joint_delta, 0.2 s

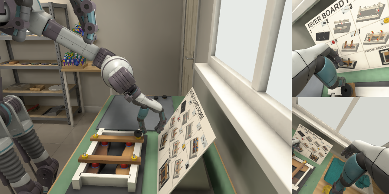R joints 74 94 -43 125 -96 76 -146, 498 -460 533, 0 0 -100, 100 0 0, 119, tips 21 -14 152, 30 130 154, 6 130 155. L joints 64 15 -78 92 21 -94 91, 679 -93 109, -2 0 -100, -94 -35 2, 39, tips 19 -29 153, 34 -88 155, 9 -88 155. Torso joints 560. Base. Camera 699 -873 561, -5 93 -36, 100 5 -1

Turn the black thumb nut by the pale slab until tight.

R501501501502501501502500t500500500 L494476495505487478517501t502500501i500501500 B500500500
